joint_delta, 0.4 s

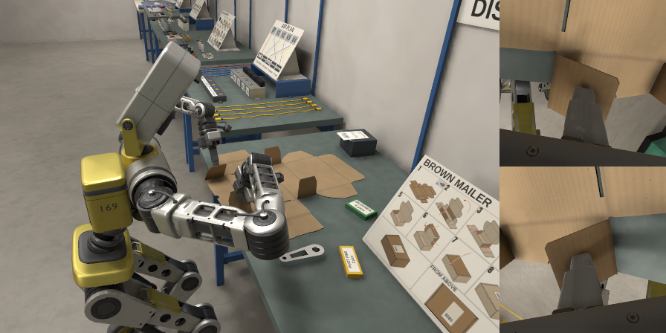R joints 104 55 -95 129 -67 60 -113, 324 -71 58, -4 53 -85, 5 -85 -53, 0. L joints 125 74 -116 134 -61 61 -123, 313 159 59, 3 -53 -85, 5 -85 53, 0. Torso joints 230. Base. Camera -36 -1000 724, 34 81 -48, 93 -38 1

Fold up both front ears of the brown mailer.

R506378455487410499615500 L486359463511409441629501 B500500500
